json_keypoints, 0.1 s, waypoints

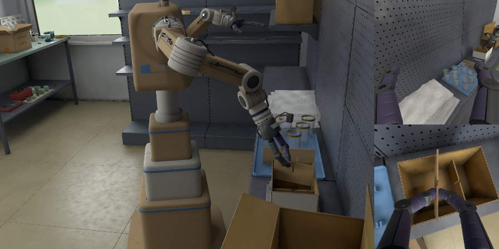R 371 -588 135, 42 -34 -84, -53 -84 7, 0, tips 0 -6 145, 0 7 146. L 420 204 425, 54 -83 -13, -84 -53 -11, 126, tips 0 75 146, 0 -74 147. Base. Camera 30 -1646 723, 3 92 -38, 100 -5 -5
{"right": {"points": [320.0, -547.3, 236.2, 376.0, -579.2, 134.5, 365.4, -596.1, 135.9], "thumb": [0.0, -5.9, 145.1], "index": [0.0, 6.9, 146.1]}, "left": {"points": [355.0, 303.6, 441.3, 358.3, 165.2, 417.5, 481.2, 242.5, 432.9], "thumb": [0.0, 74.6, 146.0], "index": [0.0, -74.1, 146.5]}, "base": [0.0, 0.0, 0.000]}

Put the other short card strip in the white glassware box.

{"right": {"points": [314.1, -554.9, 220.1, 374.1, -580.4, 118.9, 365.3, -598.3, 120.1], "thumb": [0.0, 15.8, 132.3], "index": [0.0, -24.5, 125.8]}, "left": {"points": [355.0, 303.8, 441.1, 358.4, 165.4, 417.4, 481.3, 242.8, 432.9]}, "base": [0.5, -0.4, 0.000]}
